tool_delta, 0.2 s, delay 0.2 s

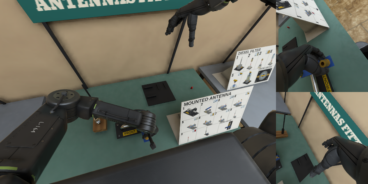R 140 191 361, -1 100 0, -63 0 78, 81, tips 13 -10 103, 18 89 104, 3 90 105, -11 90 102, -24 88 86. L 48 593 132, -37 91 -20, -80 -42 -43, 29, tips 12 -18 105, 20 -60 106, 6 -60 105, -8 -34 55, -18 -33 50. Base. Head -14 55. Camera 710, 0 82 57, 100 0 0

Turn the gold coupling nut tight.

R499500500t500500500 L498500500500553388501t500501499m500500500l500500500
